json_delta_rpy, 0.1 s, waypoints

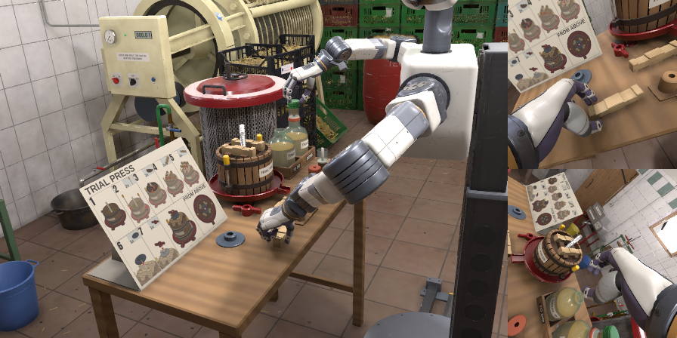R 508 -214 1087, 34 0 -94, 76 59 28, 32, tips 15 23 125, 24 70 125, 7 70 125, -10 40 66, -22 39 59. L 435 257 807, 4 -24 -97, -100 6 -5, 38, tips 15 -20 124, 24 -73 125, 7 -73 125, -10 -40 66, -22 -39 60. Base. Camera 25 1417 1530, 35 -86 -38, -93 -35 -7

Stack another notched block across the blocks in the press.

{"right": {"position": {"x": -0.1, "y": 0.1, "z": 0.3}, "rotation": {"roll": 0.4, "pitch": 0.1, "yaw": -0.6}, "grip": 0.34, "thumb": {"thumb_x": 0.1, "thumb_y": -1.0, "thumb_z": 0.1}, "index": {"index_x": 0.0, "index_y": -0.1, "index_z": 0.0}, "middle": {"middle_x": 0.0, "middle_y": -0.1, "middle_z": 0.0}, "ring": {"ring_x": -0.1, "ring_y": 0.0, "ring_z": -0.5}, "little": {"little_x": 0.9, "little_y": 0.1, "little_z": -0.7}}, "left": {"position": {"x": 0.0, "y": 0.3, "z": 1.2}, "rotation": {"roll": 0.0, "pitch": 0.2, "yaw": -0.3}, "grip": 0.35, "thumb": {"thumb_x": 0.0, "thumb_y": -4.0, "thumb_z": 0.0}, "index": {"index_x": 0.0, "index_y": 4.0, "index_z": 0.0}, "middle": {"middle_x": 0.0, "middle_y": 4.0, "middle_z": 0.0}, "ring": {"ring_x": 0.0, "ring_y": 0.0, "ring_z": 0.2}, "little": {"little_x": 0.7, "little_y": 0.1, "little_z": -0.4}}, "base": {"forward": -0.3, "left": -0.3, "turn_left": 0.0}}
